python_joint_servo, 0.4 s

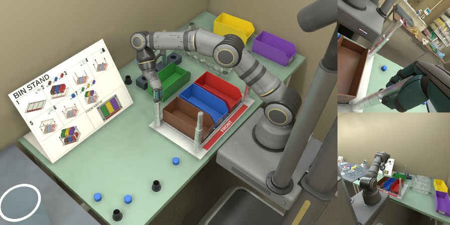R joints -11 48 12 58 18 101 -132, 460 193 170, 0 -1 -100, -89 46 0, 12, tips 12 25 104, 19 51 106, 3 49 105. Torso joints 580. Base. Camera -201 884 1146, 44 -51 -74, -75 -66 1
arm.servo_j([-0.189, 0.831, 0.214, 1.004, 0.312, 1.759, -2.303])
arm.gripper.move(0.012)
arm.move_thumb(0.012, 0.025, 0.104)
arm.move_index(0.019, 0.051, 0.106)
arm.move_middle(0.003, 0.049, 0.105)
torso.move(0.580)
base.move(0.000, 0.000, 0.000)

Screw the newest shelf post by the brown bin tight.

arm.servo_j([-0.135, 0.438, 0.093, 1.617, 0.676, 1.105, -1.767])
arm.gripper.move(0.000)
arm.move_thumb(0.014, 0.039, 0.100)
arm.move_index(0.018, 0.041, 0.102)
arm.move_middle(0.003, 0.047, 0.104)
